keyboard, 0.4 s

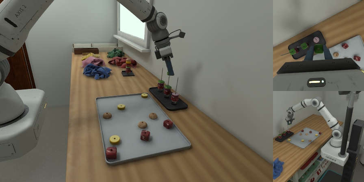R 171 225 722, 38 93 -3, -5 -2 -100, 32. Base. Camera 412, 2 42 91, 100 -4 0

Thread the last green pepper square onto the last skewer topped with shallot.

> d33 f1 w8 q17 x2
